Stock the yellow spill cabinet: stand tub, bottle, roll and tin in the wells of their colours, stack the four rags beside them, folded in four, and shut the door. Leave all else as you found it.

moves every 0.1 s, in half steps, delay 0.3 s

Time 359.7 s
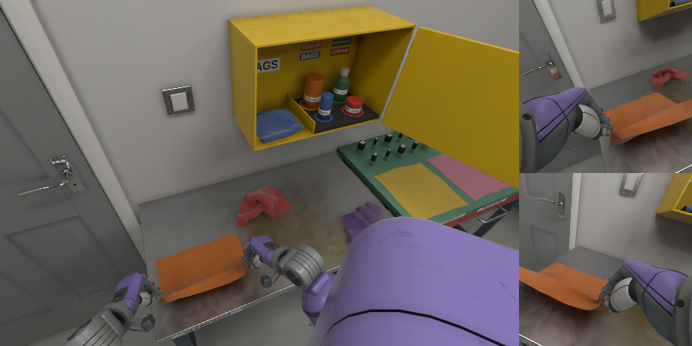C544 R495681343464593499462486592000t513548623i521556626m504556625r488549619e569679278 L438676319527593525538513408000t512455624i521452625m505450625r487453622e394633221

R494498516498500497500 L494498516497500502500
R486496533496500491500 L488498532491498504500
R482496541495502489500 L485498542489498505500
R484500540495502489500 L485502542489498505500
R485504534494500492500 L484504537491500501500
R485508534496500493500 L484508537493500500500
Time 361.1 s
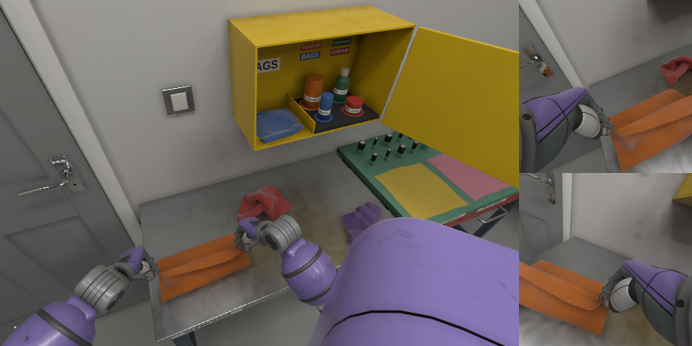C544 R488685360474596489461500592000t513548622i521556626m504557625r488549619e557671294 L431681338525596511538501408000t512455624i521451625m505450625r487453622e400634240

R491522523496500498500 L490530528494500499500
R491522523495500496500 L489530527496498498500
R492524520493500497500 L488530525496498498500
R491522518494500499500 L490530524493500497500
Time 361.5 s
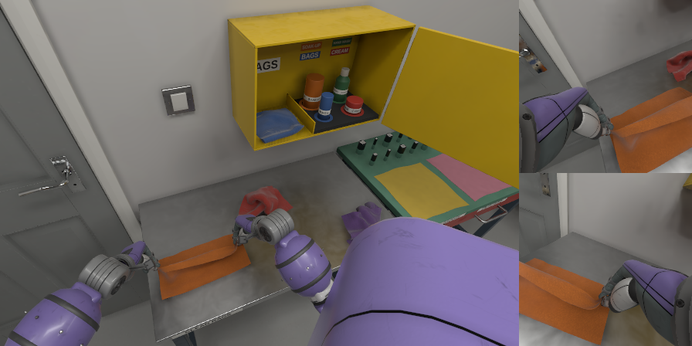C544 R486690365476596486462504592000t513548622i521556626m504557625r488549619e553668297 L428687344527596506538496408000t512455624i521451625m505450625r487453622e404635247

R492522517496500498500 L491528523494500499500
R492522517496500498500e493484514 L492528520496500498500
R494524516496500498500e497482517 L491530518496500498500
R496522515496500498500e498482516 L492528517496500498500
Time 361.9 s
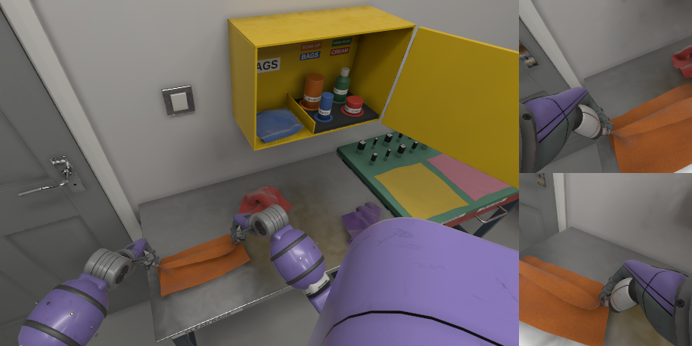C544 R485694369477596481462509592000t513548622i521556626m504557625r488549619e550666299 L426693349529596502538491408000t512455624i521451625m505450625r487453622e408637252

R497514509e497490509 L496518512497498499500
R499504506e501496504 L498506504
hold
hold
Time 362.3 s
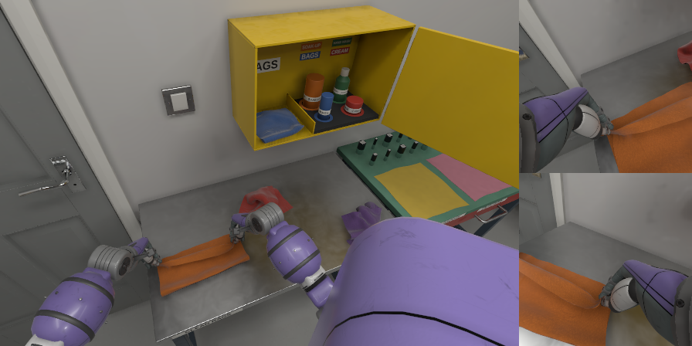C544 R483699372479595478462512592000t513548622i521556626m504557625r488549619e549662302 L425699353531595500537488408000t512455624i521451625m505450625r487453622e412638257

hold
hold
hold
Rt507528483i498479490m500491495r500502501 Lt507467481i497520489m500508495r500498500
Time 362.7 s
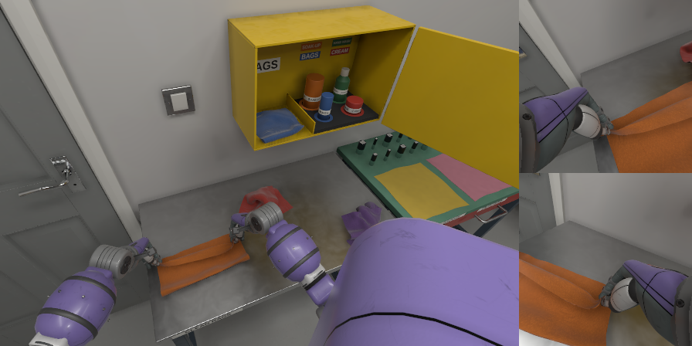C544 R483699373479595479462512592000t513548622i521556626m504557625r488549619e549662303 L425699353530595500538488408000t512455624i521451625m505450625r487453622e412638257

Rt504509494i499493496m500500498r499509502 Lt505487493i499505497m499497499r499489501
Rt503485501i499508499m500509500r499516502 Lt503513500i501487500m500489500r499485500
Rt502476502i499515500m501512500r500513501 Lt503522502i501480501m500485501r500483500
Rt503473503i499516501m501512501r500511501 Lt504525502i499477501r501490499
Rt500484502i500509501m500506501r500507501 Lt502516501i498486500m500490501r501491499
Rt500495500i500502500 Lt500504499i499497499
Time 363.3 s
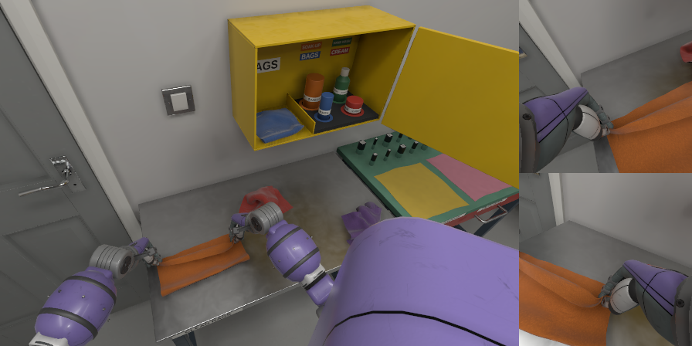C544 R483699373479595479462512592002t514543622i521558624m504562624r487561621e549662303 L425699353530595500538488408000t512458623i522445625m504443624r487442622e412638257

Rt500501500m500499500 Lr500496500
Rm500499500 Lt499498500i500503500
Ri500499500
hold
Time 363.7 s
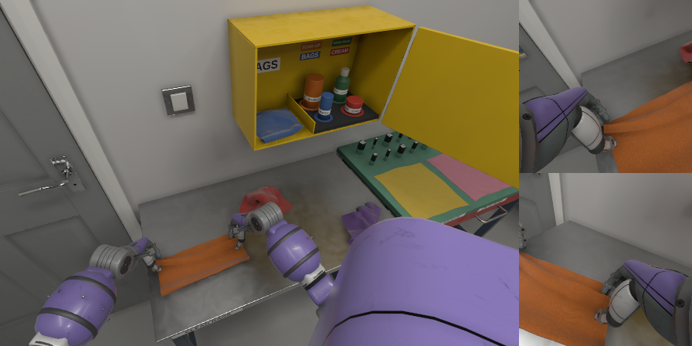C544 R483699373479595479462512592033t515522624i521571625m504570625r487569622e549662303 L425699353530595500538488408033t516478624i521428625m504432626r488432621e412638257

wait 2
R503492505501502502500 L494492499501500502500
R508486509504502502500 L490484499504500502500
R514480510507500503500 L486478497507500503500
R517478508508500502500 L486478493508502504500
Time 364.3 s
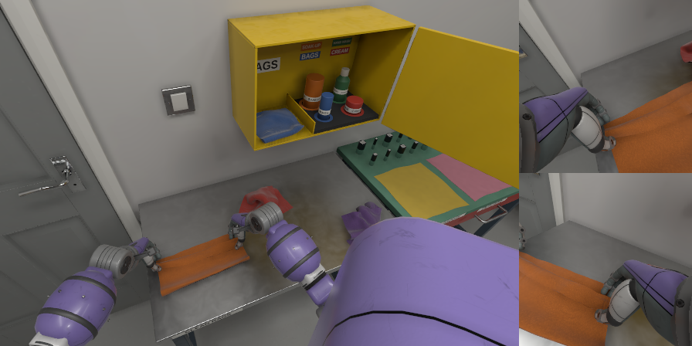C544 R483699373479595479462512592030t515524624i521569625m504570625r487570622e549662303 L425699353530595500538488408030t515476624i521431625m504431626r488430621e412638256

R524474503509500503500 L486474486511500505500
R528472498511500505500 L488472482512500504500
R537468494513500505500 L486470476513500505500
R542466491514500507500 L486466468514500507500
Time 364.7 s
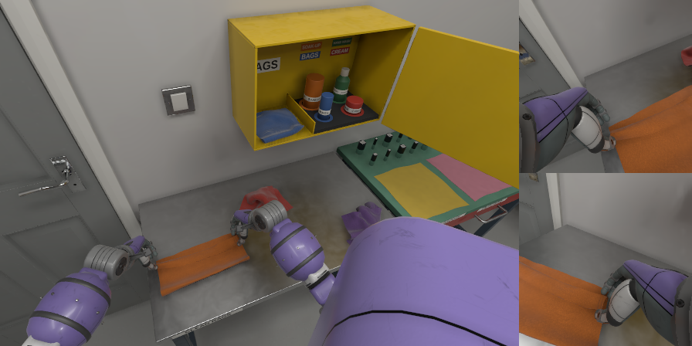C544 R486695375477596484462507592030t515524624i521569625m504570625r487570622e553663302 L422695352527596504538493408030t515476624i521431625m504431626r488430621e408637252

R549464486517500508500 L485464464516500506500
R549464484517500508500 L486464461518500505500e465486441
R547464483517500508500 L487464463516500506500
R544466487514500507500 L488466465516500506500
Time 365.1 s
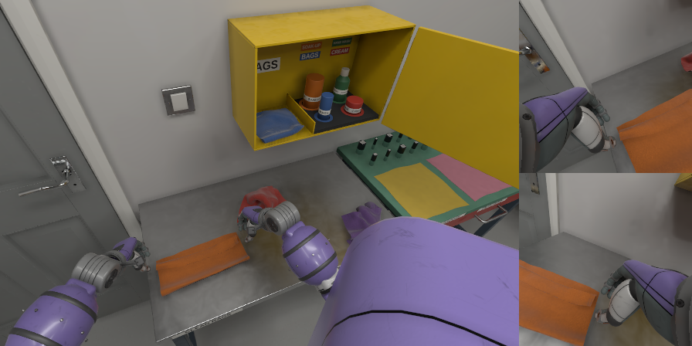C544 R494688374473596493462496593030t515524624i521569625m504570625r487570622e563667298 L419688347523596514538504408030t515476624i521431625m504431626r488430621e402636242

R530478492511500505500 L493478476511502505500
hold
L498500501500500500500
hold
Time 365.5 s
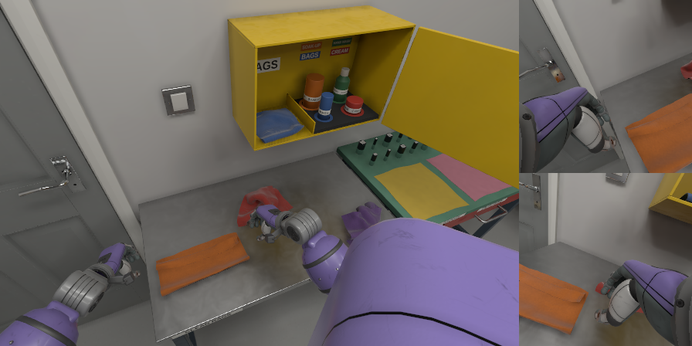C544 R503681371468595504463483591030t515524624i521569625m504570625r487570622e572669293 L416681340519595525538517409030t515476624i521431625m504431626r488430621e397634232

R500500500
hold
hold
hold
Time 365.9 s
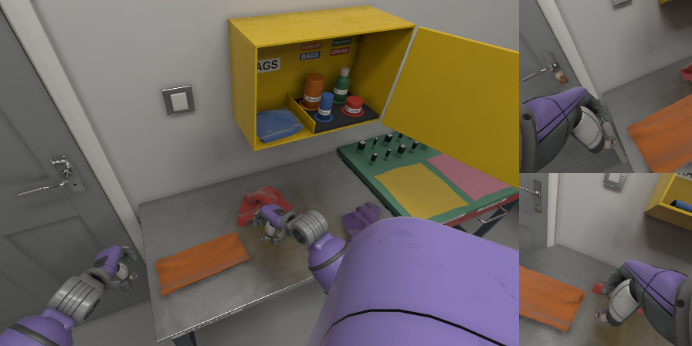C544 R504681371468595505463482591030t515524624i521569625m504570625r487570622e572669293 L416681340519595526538517409030t515476624i521431625m504431626r488430621e397634232

R475514495497500492500t500505500i500496500m500495500r500495500 L523514509493500504500t500495500i500505500m500505500r500505500
R451528487494500484500 L544528516486500507500t501490498i500505499m500503499
R434538484494500480500i500496500 L558536521482498510500t500498500i500501500m500502500r500501500
R437536485495502479500t500507498i500496499m500498499 L553534522482498510500t500495499i500503499m500502499r500501500
